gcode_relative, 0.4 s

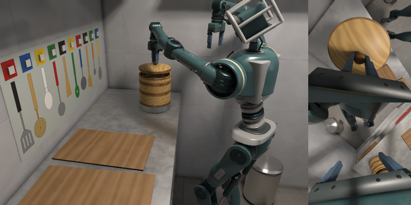R 277 -79 451, 0 0 -100, 0 100 0, 110. L 601 72 321, -1 0 -100, -95 32 1, 31. Base. Camera -413 1165 711, 62 -67 -41, -73 -68 1

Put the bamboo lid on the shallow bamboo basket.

T2 G91 G1 X-1.2 Y0.0 Z-14.4 A0.0 B0.0 C0.0 S21.3
